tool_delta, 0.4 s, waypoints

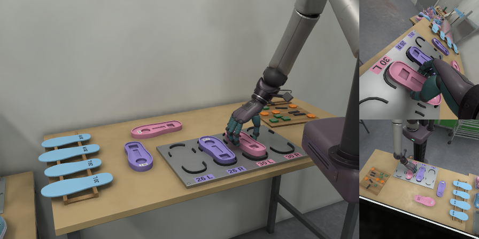R 218 515 1013, 0 100 0, -91 0 -41, 54, tips 15 10 124, 21 78 125, 4 81 125, -12 82 122, -28 77 109. Base. Camera 555, 0 40 92, 100 1 0

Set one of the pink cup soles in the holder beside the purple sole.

R500500508500500500486t500501500i500500500r500499500l500500500
